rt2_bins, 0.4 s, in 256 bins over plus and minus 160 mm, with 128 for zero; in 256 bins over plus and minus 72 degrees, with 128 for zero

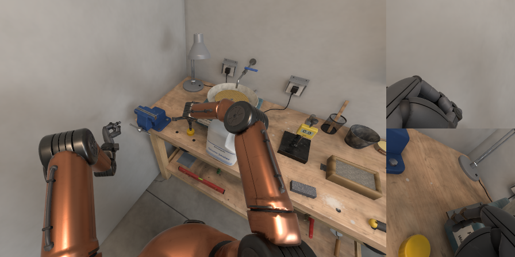R 682 -156 81, 0 0 -100, 95 -32 0, 63, tips 13 2 105, 20 77 106, 5 77 105, -8 34 55. L 662 200 185, 76 -65 -9, -62 -67 -42, 0, tips 23 -41 70, 14 -45 106, 5 -37 66, -9 -34 61. Camera 58 -18 745, 65 -16 -74, -23 -97 0

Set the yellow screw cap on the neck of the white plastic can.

0 128 129 122 128 128 128 55 128 128 128 128 128 128 128 128 128 128 128 128 128 128 128 128 128 128 255 128 129 127 128 128 128 128 128 128 128 128 125
